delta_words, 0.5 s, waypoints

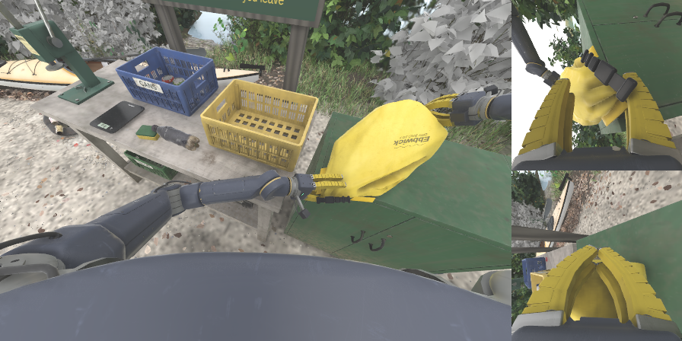R 638 420 553, -27 64 72, 52 73 -45, 0. L 278 543 286, 97 22 6, -22 97 -5, 82. Camera 1473, 0 83 56, 100 0 0

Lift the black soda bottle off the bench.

R right 5 away 3 tipaway 0 L left 4 near 1 tipaway 0 close 1
